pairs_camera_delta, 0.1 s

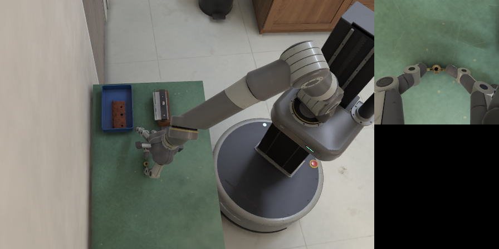R -140 133 1429, -48 44 76, -12 -89 44, 36, tips 0 -31 176, 30 121 159, 0 28 178, -30 119 162. Base. Camera 2207, 8 -45 -89

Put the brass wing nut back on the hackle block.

position x=+0 y=+0 z=+0 grip=-15 thumb thumb_x=+0 thumb_y=+4 thumb_z=-1 index index_x=+0 index_y=-8 index_z=+6 middle middle_x=+0 middle_y=-6 middle_z=-2 ring ring_x=+0 ring_y=-3 ring_z=+3 | base forward=+0 left=+0 turn_left=+0.0
